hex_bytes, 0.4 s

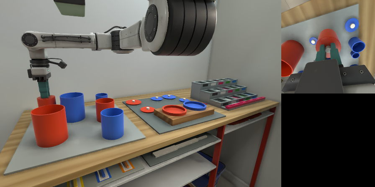R -422 182 626, 0 100 0, -36 0 93, 16. Base. Camera 316, 0 26 96, 100 -2 0

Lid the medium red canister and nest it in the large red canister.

7A07E33D5800800800FFF800800800
